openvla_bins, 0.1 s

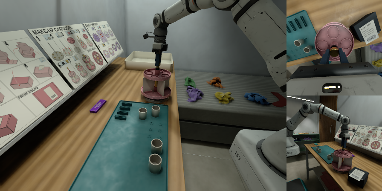R 88 -193 859, -2 87 49, 37 -45 81, 30. Camera 483, 2 -87 -50

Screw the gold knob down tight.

128 128 128 128 156 145 0
